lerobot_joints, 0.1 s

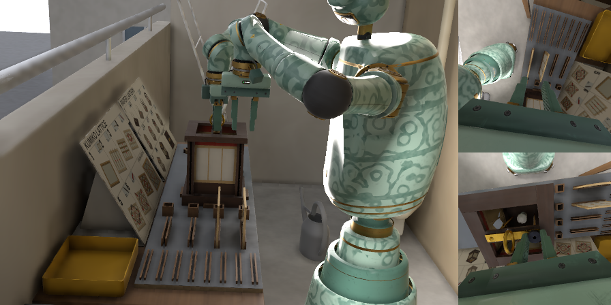R joints 118 7 -105 87 -99 95 -142, 477 16 1008, 0 0 -100, -15 99 1, 23. L joints 112 62 -81 122 154 -130 22, 401 271 1079, 1 -1 -100, 100 4 1, 30. Torso joints 286. Base. Camera 397 1537 1415, 3 -95 -31, -100 -4 4
{"right_j1.pos": 118.2, "right_j2.pos": 7.3, "right_j3.pos": -104.6, "right_j4.pos": 86.9, "right_j5.pos": -98.9, "right_j6.pos": 94.9, "right_j7.pos": -142.0, "right_grip.pos": 21, "left_j1.pos": 112.4, "left_j2.pos": 62.2, "left_j3.pos": -80.5, "left_j4.pos": 121.9, "left_j5.pos": 153.7, "left_j6.pos": -130.5, "left_j7.pos": 21.6, "left_grip.pos": 28, "t1.pos": 285.8, "forward.pos": 0.0, "left.pos": 0.0, "turn_left.pos": 0.0}

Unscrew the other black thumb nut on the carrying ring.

{"right_j1.pos": 118.3, "right_j2.pos": 7.4, "right_j3.pos": -104.6, "right_j4.pos": 87.0, "right_j5.pos": -98.8, "right_j6.pos": 94.9, "right_j7.pos": -142.5, "right_grip.pos": 30, "left_j1.pos": 112.4, "left_j2.pos": 62.3, "left_j3.pos": -80.5, "left_j4.pos": 122.0, "left_j5.pos": 153.7, "left_j6.pos": -130.5, "left_j7.pos": 21.6, "left_grip.pos": 28, "t1.pos": 285.8, "forward.pos": -0.1, "left.pos": 0.0, "turn_left.pos": 0.0}
